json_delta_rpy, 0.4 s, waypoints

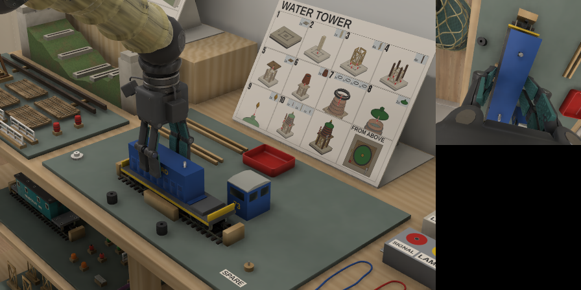R 685 132 95, 0 0 -100, 93 37 0, 56. Camera 393 -1005 734, 29 84 -46, 94 -33 -1

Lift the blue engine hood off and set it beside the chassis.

{"arm": {"position": {"x": 0.1, "y": -0.1, "z": 5.9}, "grip": 0.34}}
